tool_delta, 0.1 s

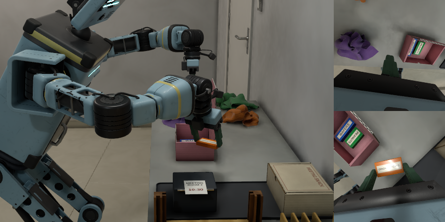R 130 537 1393, 20 93 31, 83 0 -55, 74. L 104 479 1830, 1 98 -18, -2 -18 -98, 0. Base. Camera 662, 0 30 95, 100 0 0

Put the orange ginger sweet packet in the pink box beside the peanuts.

R522458509507500482497 L500500500500500500501
